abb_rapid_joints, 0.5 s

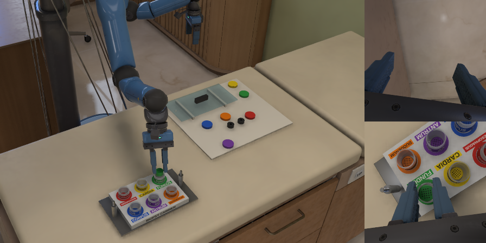R joints 84 25 91 -7 -87 -167, 119 -810 862, -7 -49 -87, -99 14 0, 25. L joints -18 22 93 0 -115 18, 529 67 816, 0 0 -100, 0 100 0, 94. Torso joints 598. Base. Camera -171 -1821 1925, 26 73 -63, 95 -30 4
T_ROB_R: MoveAbsJ [83.7,24.8,91.3,-6.8,-87.0,-167.3], vmax, fine, tool0;
T_ROB_R: g_MoveTo 25.0;
T_ROB_L: MoveAbsJ [-18.3,21.9,93.0,0.0,-114.8,18.3], vmax, fine, tool0;
T_ROB_L: g_MoveTo 94.0;
Set_torso [598.2];
Set_base [0.0,0.0,0.0];

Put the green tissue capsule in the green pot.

T_ROB_R: MoveAbsJ [83.7,24.2,90.3,-6.8,-85.3,-167.0], vmax, fine, tool0;
T_ROB_R: g_MoveTo 48.0;
Set_base [-0.1,0.2,0.0];
